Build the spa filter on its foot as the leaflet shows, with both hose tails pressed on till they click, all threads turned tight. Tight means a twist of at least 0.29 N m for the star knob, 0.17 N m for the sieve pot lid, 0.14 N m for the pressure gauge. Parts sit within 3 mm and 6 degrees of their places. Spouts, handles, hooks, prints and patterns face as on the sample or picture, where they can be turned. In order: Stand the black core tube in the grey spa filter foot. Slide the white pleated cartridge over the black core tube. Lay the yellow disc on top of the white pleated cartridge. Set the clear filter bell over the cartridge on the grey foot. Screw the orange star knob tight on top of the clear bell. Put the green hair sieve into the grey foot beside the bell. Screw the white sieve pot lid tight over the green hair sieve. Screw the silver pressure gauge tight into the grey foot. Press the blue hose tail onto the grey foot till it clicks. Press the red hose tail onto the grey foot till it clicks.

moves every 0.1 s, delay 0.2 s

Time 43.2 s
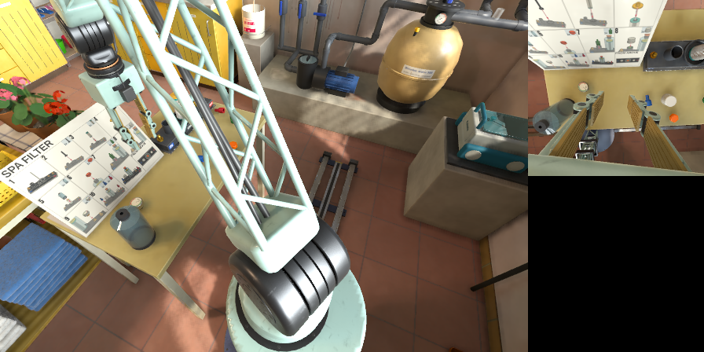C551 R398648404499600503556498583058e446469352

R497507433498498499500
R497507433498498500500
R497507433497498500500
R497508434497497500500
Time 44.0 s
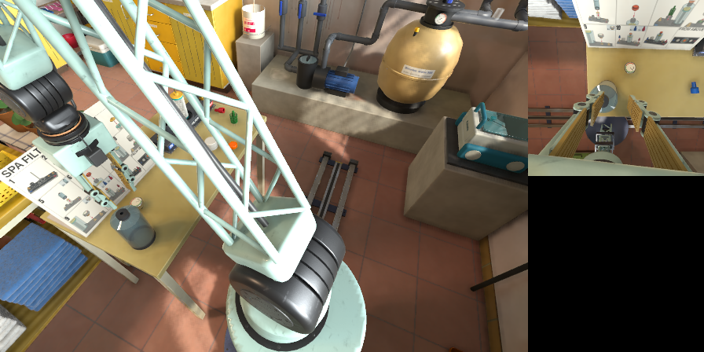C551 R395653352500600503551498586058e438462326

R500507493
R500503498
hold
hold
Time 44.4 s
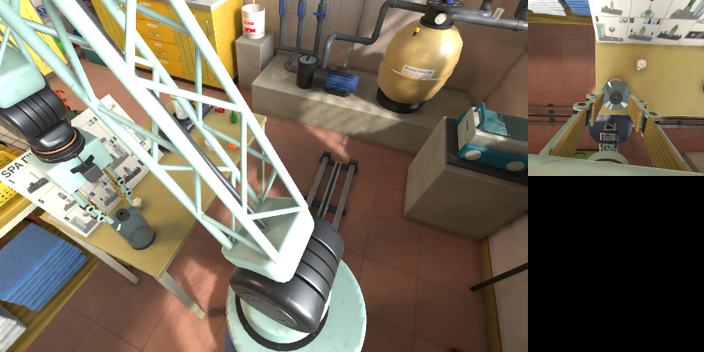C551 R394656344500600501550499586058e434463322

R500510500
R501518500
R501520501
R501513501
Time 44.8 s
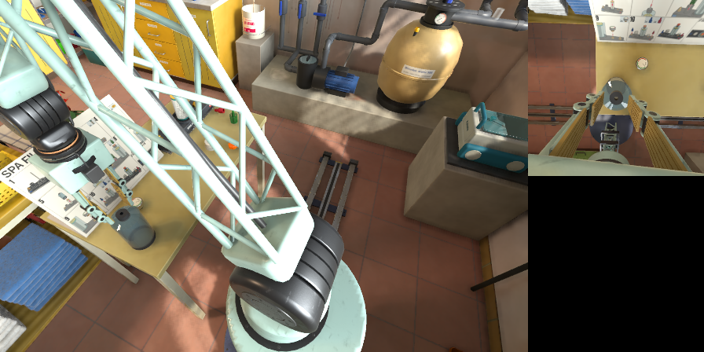C551 R394659344500600500550500586058e433463324

R501506500
hold
hold
hold
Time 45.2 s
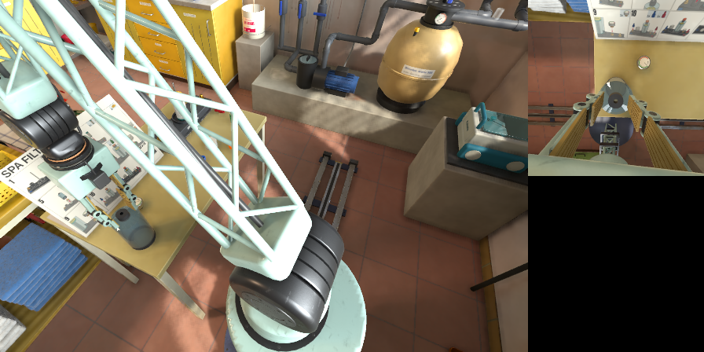C551 R395664344500600500550500586058e428467327

R499500500500500500468
hold
hold
hold
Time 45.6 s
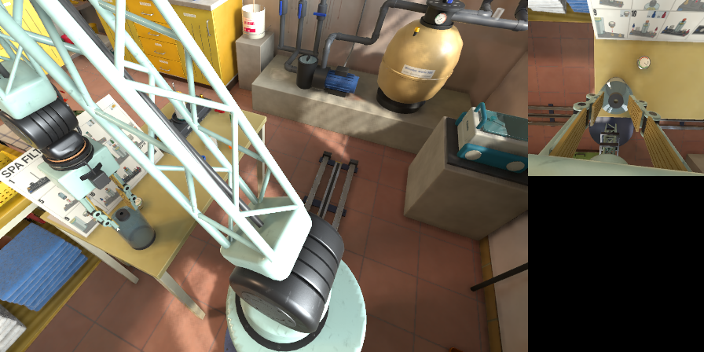C551 R395664344500600500550500586055e428467327

hold
hold
hold
hold
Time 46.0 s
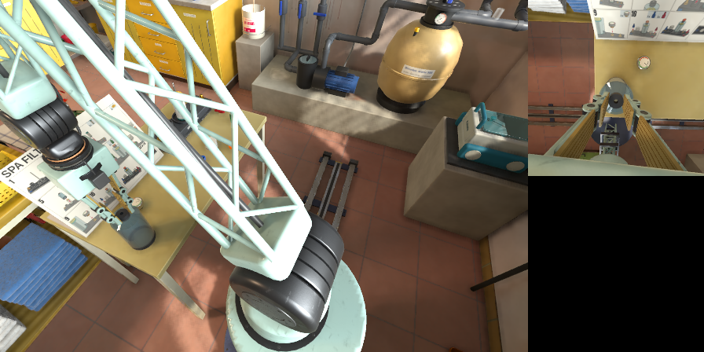C551 R395664344500600500550500586033e428467326

R500489508500501500490
R501478518
R502471535500502500500
R502474550500503500500
R503476560500503499500
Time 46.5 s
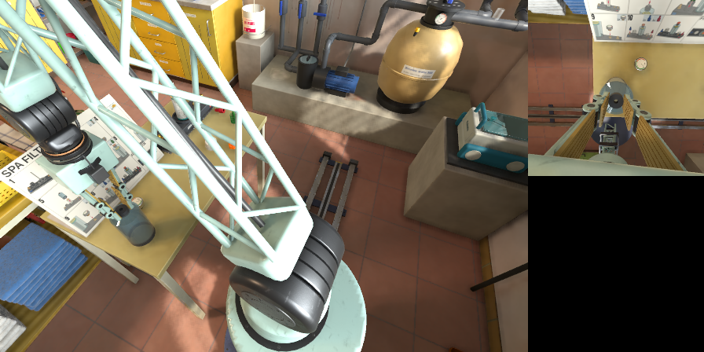C551 R395659348500600500551500586033e432465327

R504476563501503500500
R503476562502503500500
R503476562503503500500
R503476562503503499500
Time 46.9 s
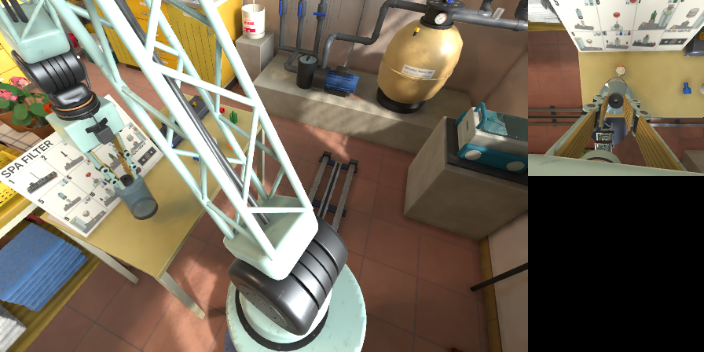C551 R396649370499600497554503584033e443462335

R503476562503503499500
R503476562503503500500
R503477562502503500500
R503477562502503500500
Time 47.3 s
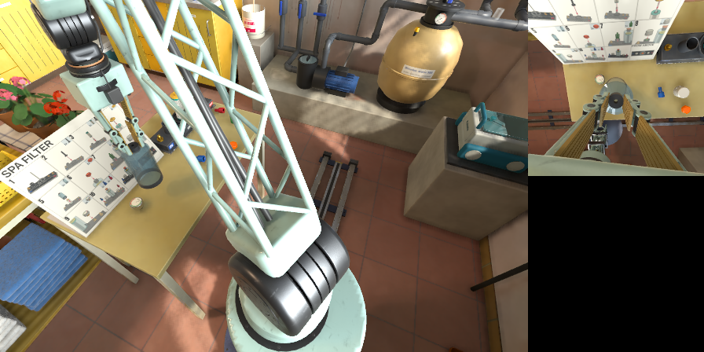C551 R397638395500600498558502582033e450463343

R502477562502503499500
R503476561503503499500
R503476562503503500500
R502477562503503500500
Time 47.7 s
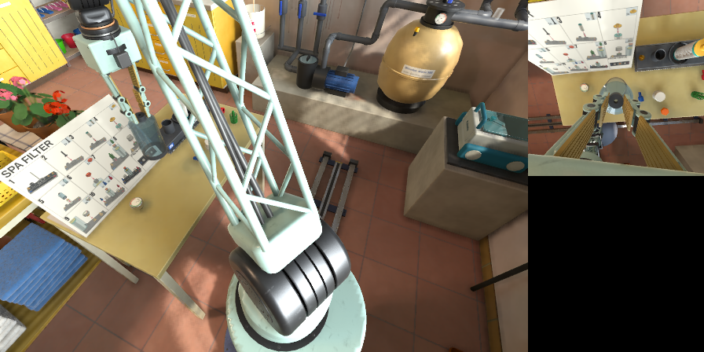C551 R399629420500600497561502579033e454466353

R502477562502503500500
R502478562502503500500
R503477563502503500500
R503477562502504500500
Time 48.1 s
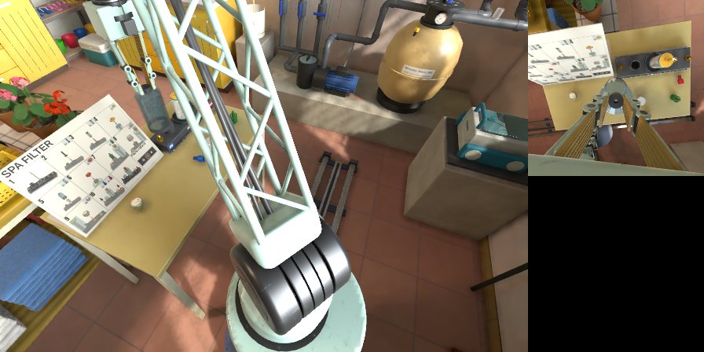C551 R400619445500600498564502576033e455471364

R502477562
R502477562503503500500
R502480562503503500500
R502488557503503500500
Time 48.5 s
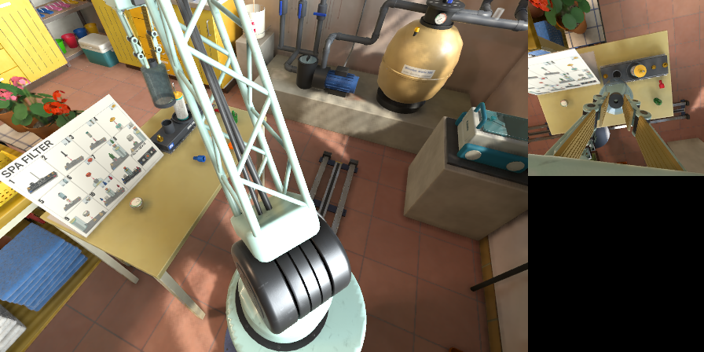C551 R401608470500600497568502573033e456480377

R501498549502503500500
R501507531
R500512515
R499509503
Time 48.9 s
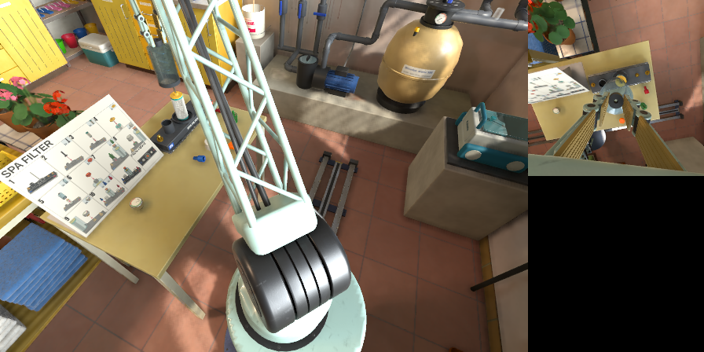C551 R403602493500600498571501571033e454494392

R498504500
R499501499501500500500
hold
hold
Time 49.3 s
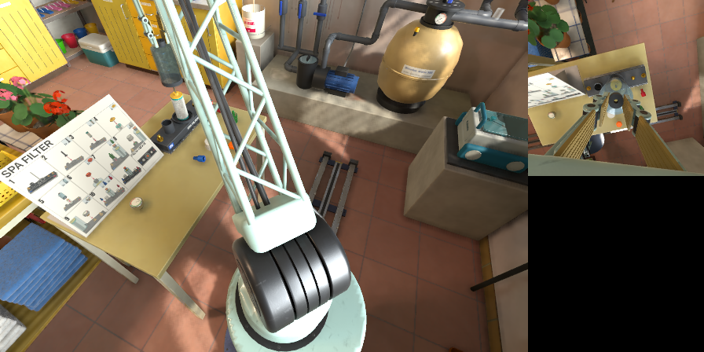C551 R403606497500600500571500570033e454496394

R499514500
R500529500
R500544501
R500547500
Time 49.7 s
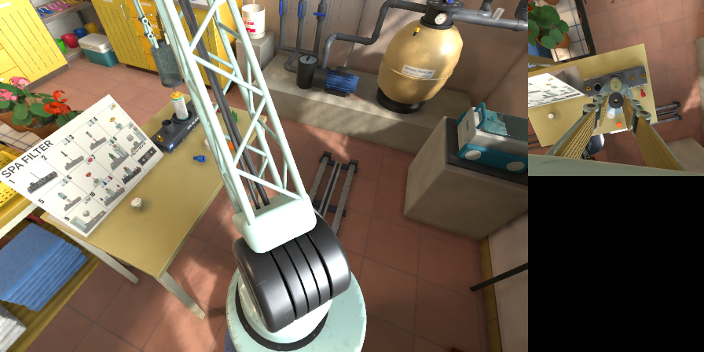C551 R403607497500600500571500570033e454496394

R499549500
R500550500
R500546500
R500540500
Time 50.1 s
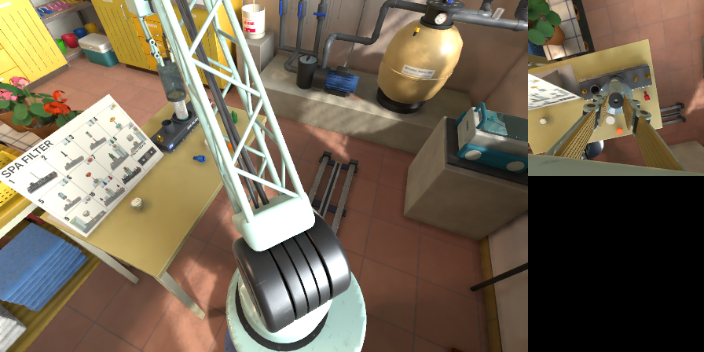C551 R403626497500600499571500570033e452502398

R500531500
R500523500
R500519500
R500520499
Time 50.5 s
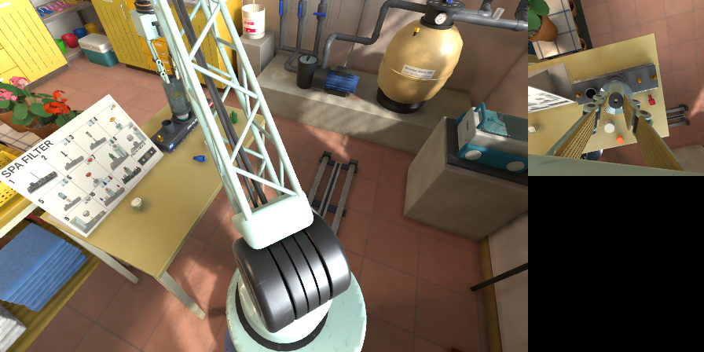C551 R403644497500600500571500570033e450508402

R500518500
R500514500
R500508500
hold
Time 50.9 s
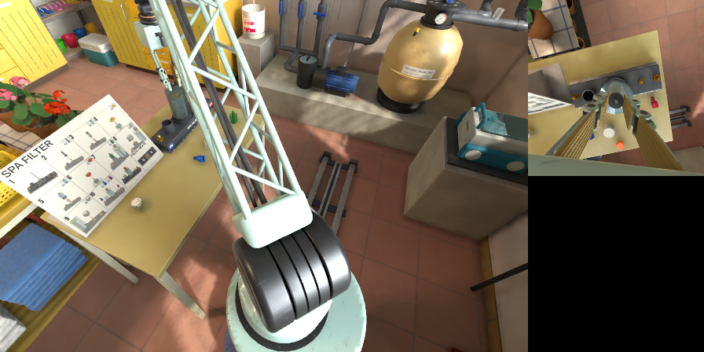C551 R403652497500600500571500570033e449511404

R500501499
hold
hold
hold
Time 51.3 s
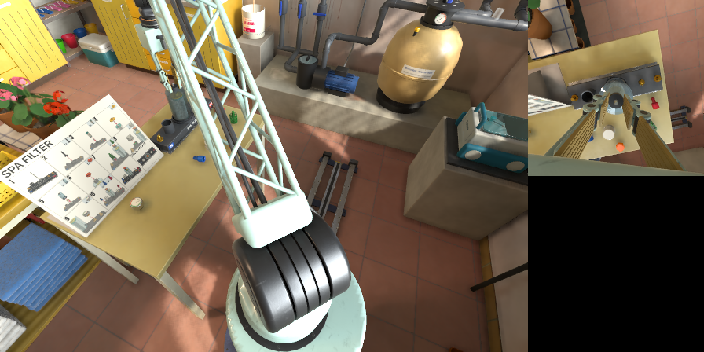C551 R403653497500600500571500570033e449512404

hold
R500500500
R500501501
hold
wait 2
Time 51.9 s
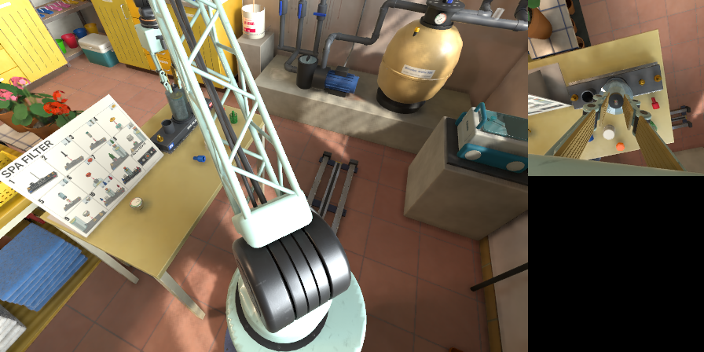C551 R402653497500600500571500570033e449512405

R500501500500500500513
hold
hold
hold
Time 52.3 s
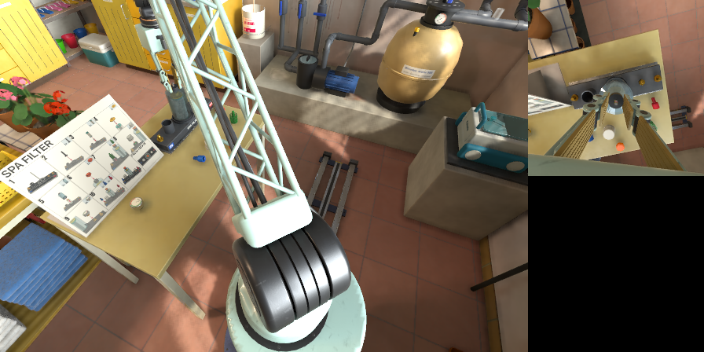C551 R402653497500600500571501570034e449512405

hold
hold
R500486500500499500520
R504475497500497500500
R520481487501490500500
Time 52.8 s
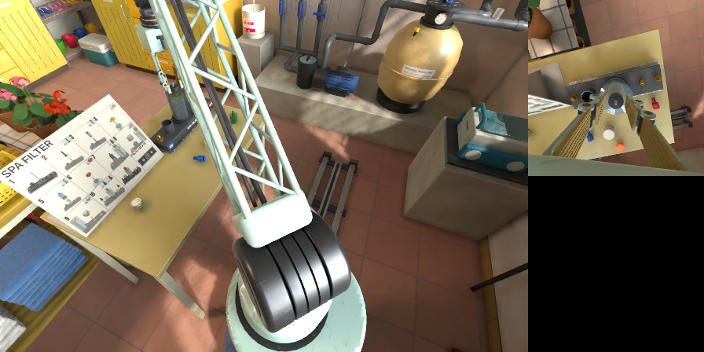C551 R403653497500600499571501570046e449512405

R538502475500484500500
R549520468499481500500
R552524467499480500500
R551526467499480499500
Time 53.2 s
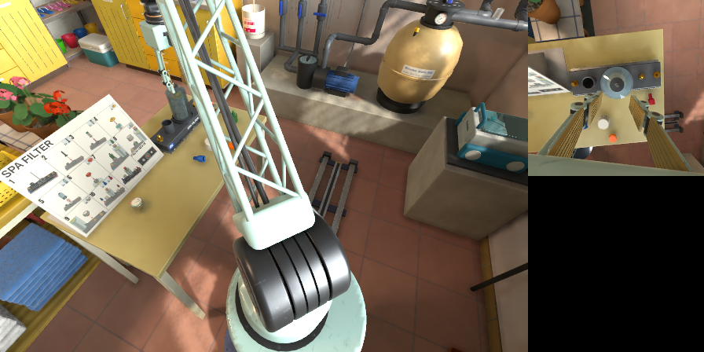C551 R412650491500600500559500581066e454504400

R552526467499481499500
R551525467499481499500
R551526467499481499500
R550527467499482498500
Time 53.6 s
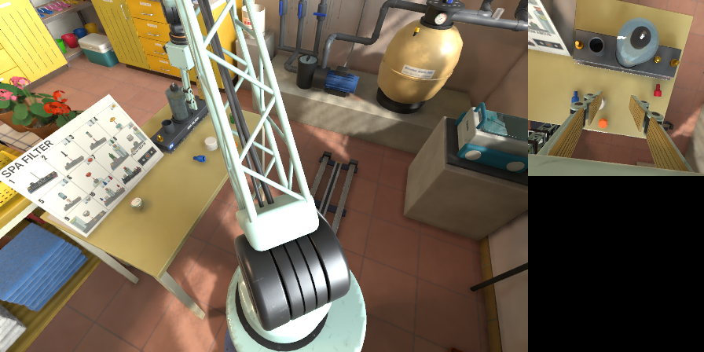C551 R433660477499600501534500594066e464495397

R549531468499482498500
R545536470499481498500
R541541474499481499500
R530544480498487499500
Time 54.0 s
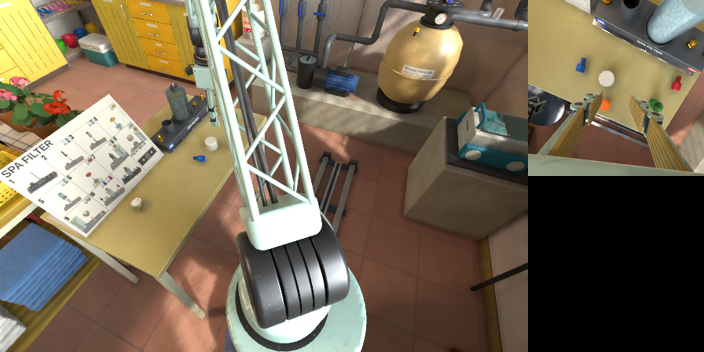C551 R454672464499600501508499600066e473491397

R520542487
R509532494499499498500
R504521497
R501509499
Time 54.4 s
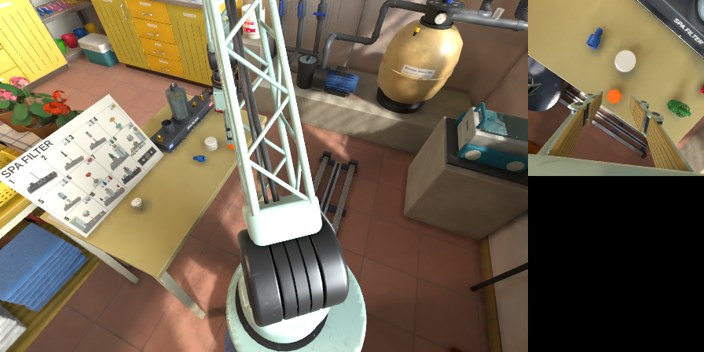C551 R465689456499600500492500600066e479498404

hold
hold
hold
R500510500
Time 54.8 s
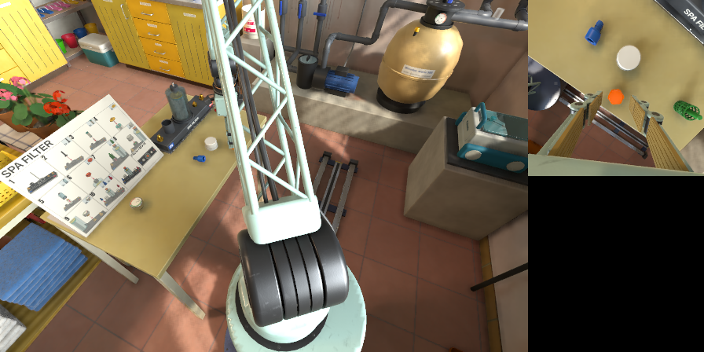C551 R466693456500600499492501600066e478502408

R500519500
R500521500
R500513500
R500505500
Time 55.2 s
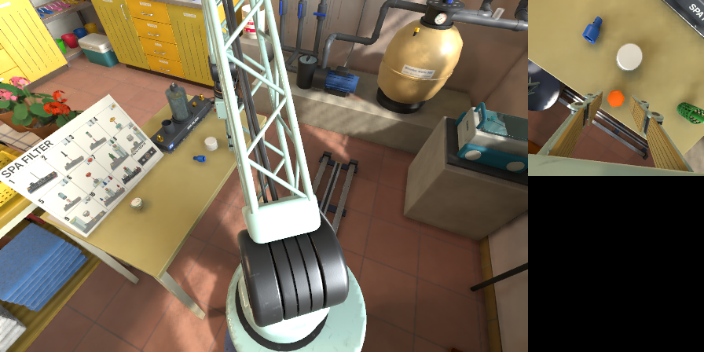C551 R466698456500600499492501600066e477505409

hold
hold
R500500500
R500501500500500500467
hold
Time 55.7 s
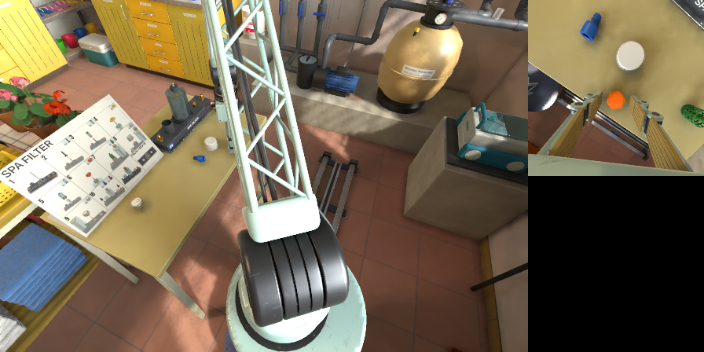C551 R465700456500600500492500600066e477507411

hold
hold
hold
hold
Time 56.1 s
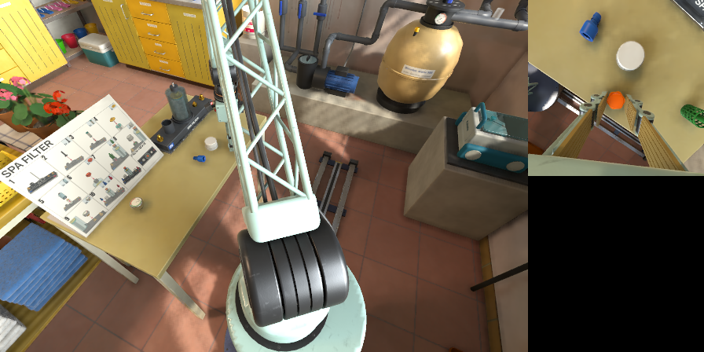C551 R465701456500600500492500600041e477507412

hold
hold
R497486501500493500490
R493472504500486500500
R482458511500480500500
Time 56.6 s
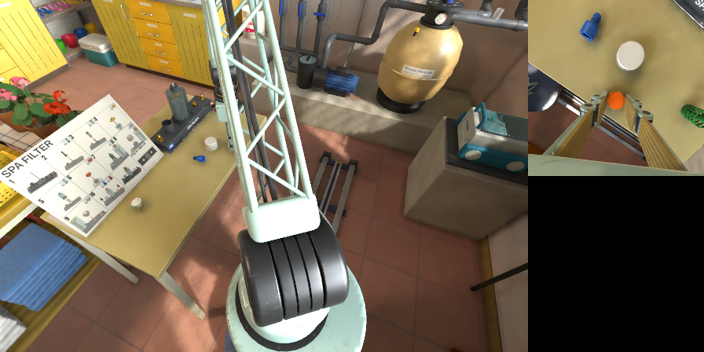C551 R465701456500600500492500600040e477507411

R471454520500477500500
R461454526499476500500
R457456528499477500500
R454460530500477501500
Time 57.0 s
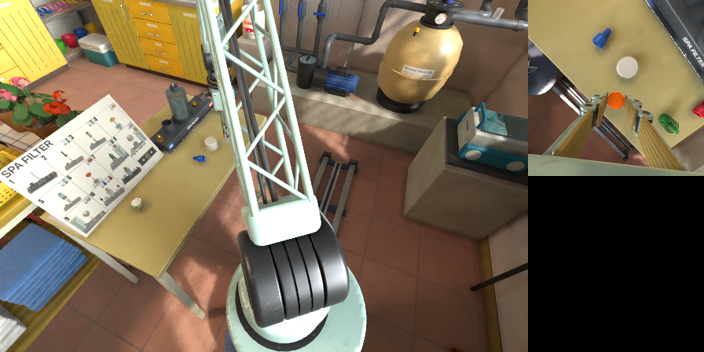C551 R459686460500600500467500594040e475499404

R453461530501476501500
R453461531501475501500
R454462531501474501500
R454461531500474502500
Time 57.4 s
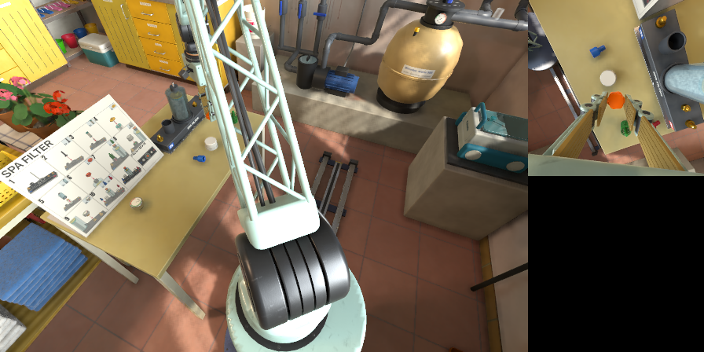C551 R441668472501600499438501578040e467495399

R454461531501475502500
R453462531501476501500
R454464530501477501500
R458473527501477501500
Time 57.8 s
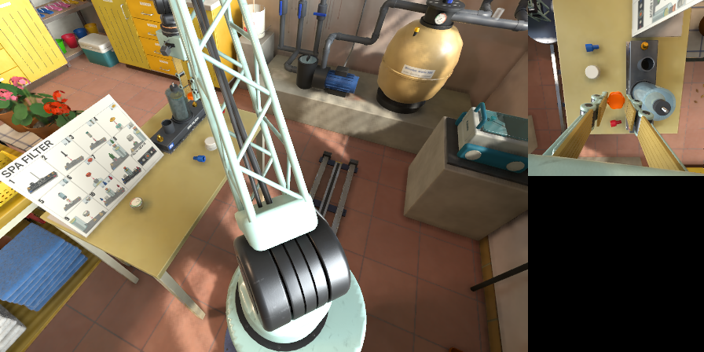C551 R422652484501600499414501551040e460497398

R465485523501478502500
R476500516501485502500
R488509508
R496509503501499501500
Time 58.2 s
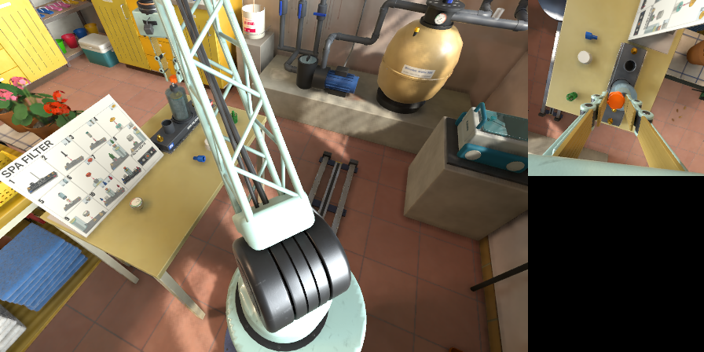C551 R406640495501600499402501520040e452504400

R499504501
hold
hold
hold
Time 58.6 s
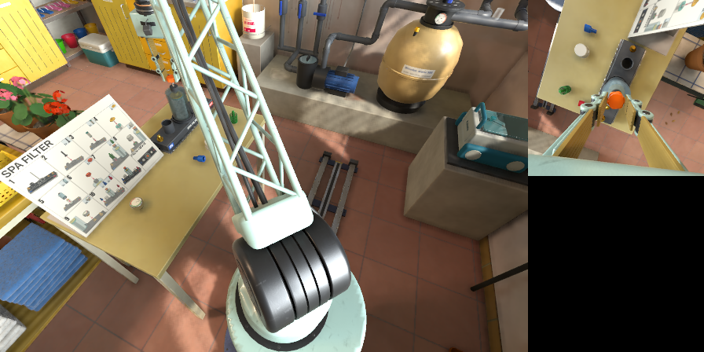C551 R403642497500600500401500515040e450508402

hold
R500501500500495500500
R499502501500490500500
R499504501500486500500
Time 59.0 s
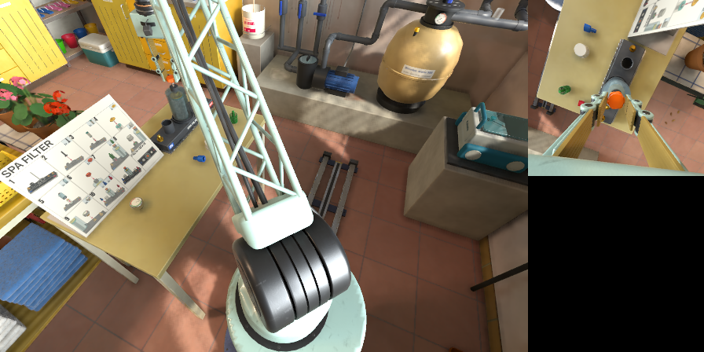C551 R403643497500600500401500515040e450508402

R499506501500484500500
R500506500500483500500
R500506500500483500500
R500506500500484500500
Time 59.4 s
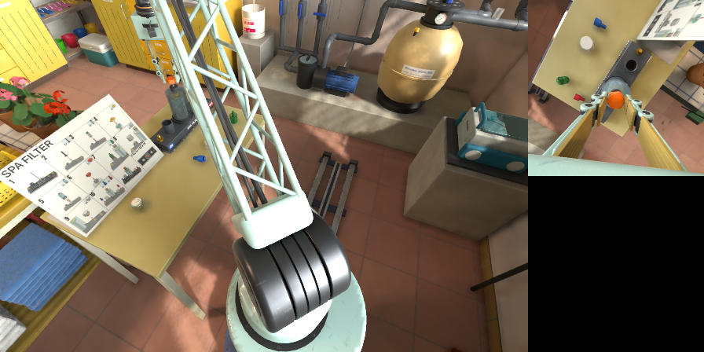C551 R402644498500600500400500494040e450509402

R500506500500486501500
R500505500500491501500
R499504500500495501500
hold
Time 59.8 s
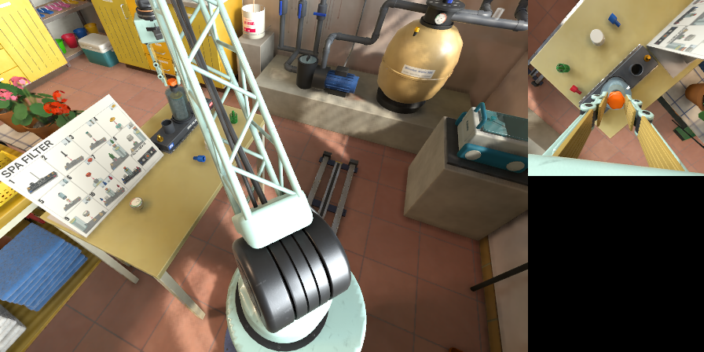C551 R402647497500600500404500472040e449510403

hold
R500501500500517500500
R500501500500534500500
R500500500500543500500
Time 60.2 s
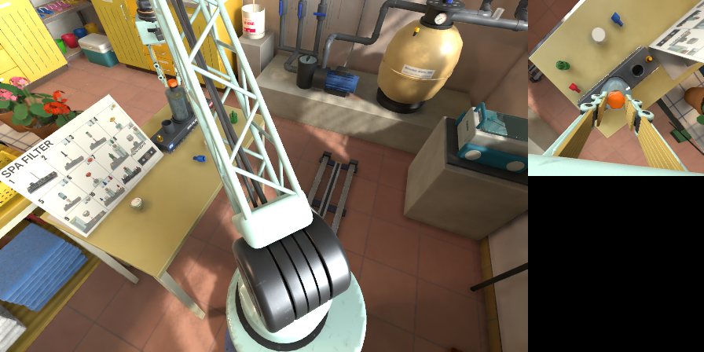C551 R402647497500600500404500471040e449510403

R500500500500543500500
R500500500500543500500
R500500500500543500500
R500500500500542500500
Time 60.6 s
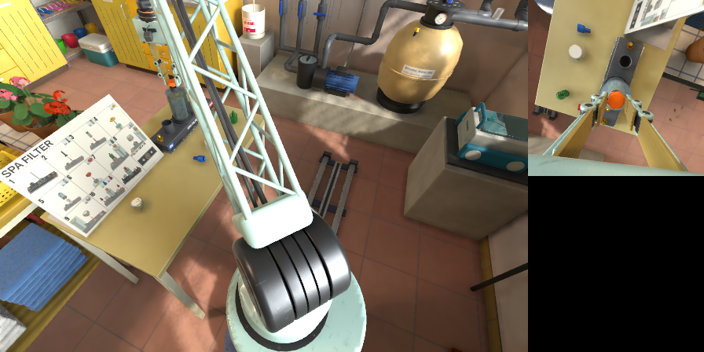C551 R402647497500600500405500530040e450510403

R500500500500542500500
R500500500500543500500
R500500500500543500500
R500500500500542500500
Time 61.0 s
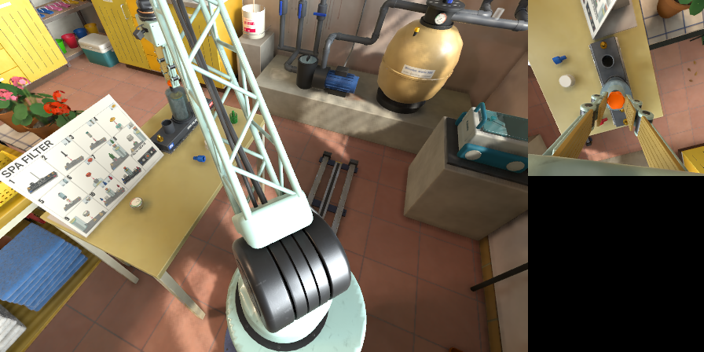C551 R403647497500600500439500579040e450509403

R500500499500542500500
R500500499500542500500
R500500499500543500500
R500500499500543500500
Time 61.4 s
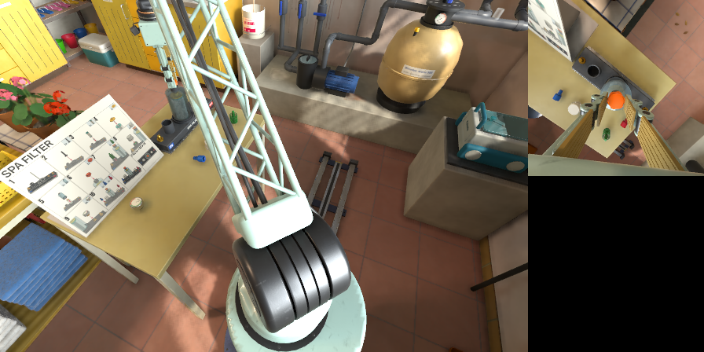C551 R403648497500600500496500600040e450509403

R500500499500543500500
R500499499500542500500
R500499499500542500500
R500499499500543500500
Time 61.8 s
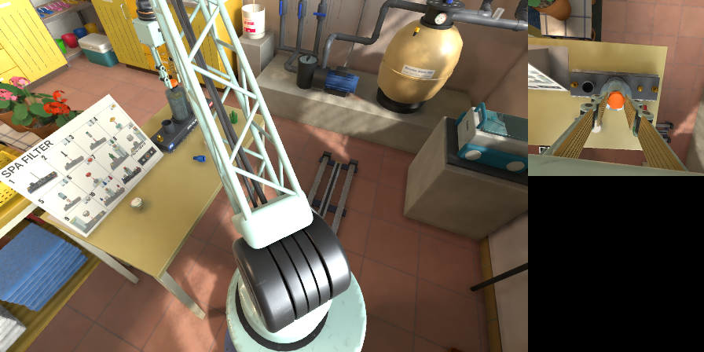C551 R403648497500600501554500584040e449509403

R500499499500543500500
R500499499500542500500
R500499499500542500500
R500499499500543500500
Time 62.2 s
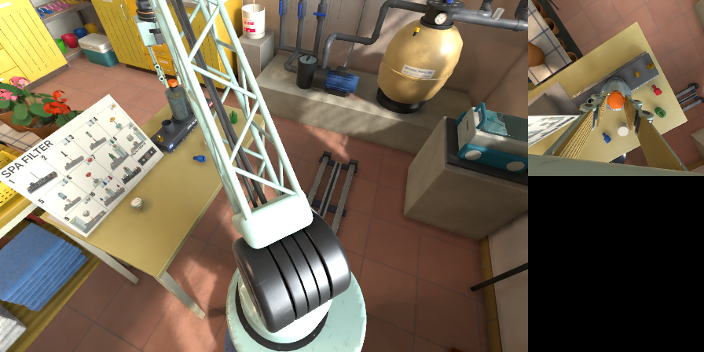C551 R402648497500600500593500538040e449509403

R500499499500543500500
R500499499500543500500
R500499500500542500500
R500499500500542500500
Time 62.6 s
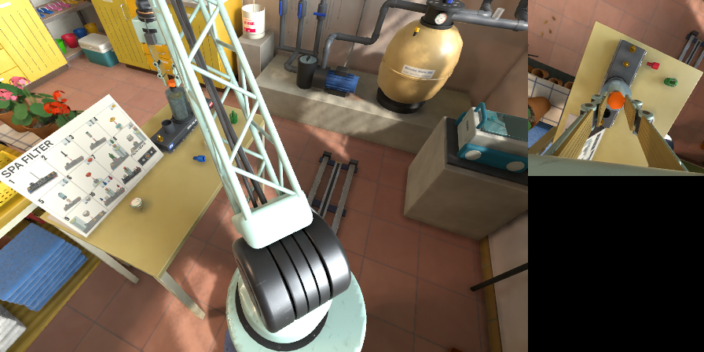C551 R402648497500600500597500478040e449509403

R500499500500542500500
R500499500500543500500
R500499500500543500500
R500499500500543500500
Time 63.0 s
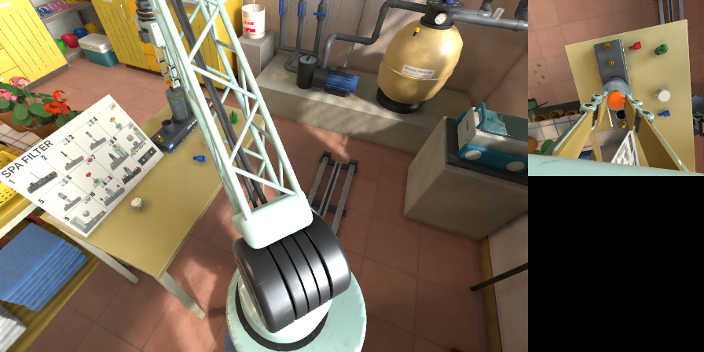C551 R402648497500600500567500426040e449509403

R500499500500542500500
R500499500500542500500
R500499500500543500500
R500499500500543500500
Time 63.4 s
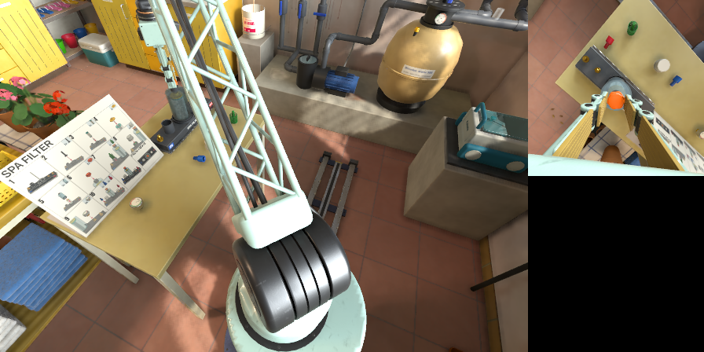C551 R402648497500600500512500401040e449510403

R500499500500542500500
R500499500500542500500
R500499500500543500500
R500499500500540500500
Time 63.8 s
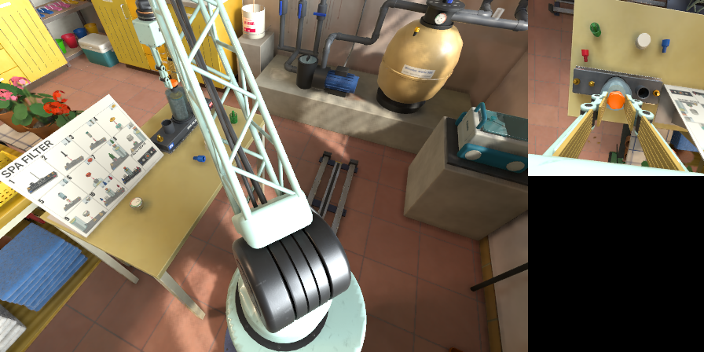C551 R402648497500600500453500412040e449510403

R500499500500526500500
hold
hold
hold
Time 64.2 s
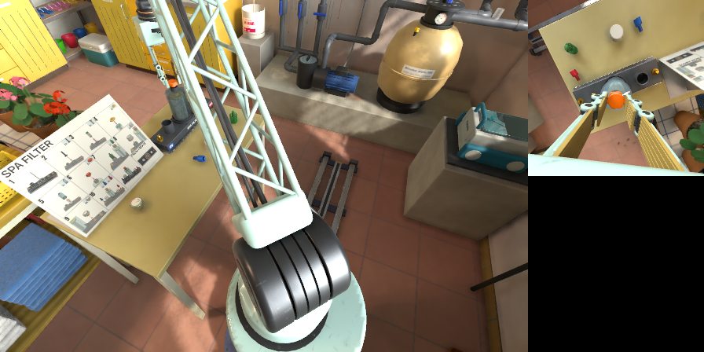C551 R402648497500600500419500442040e449510403

R500499500500500500511
R500499500500499500500
R500499500500497500500
R500500500500493500500
R500501500500481500500
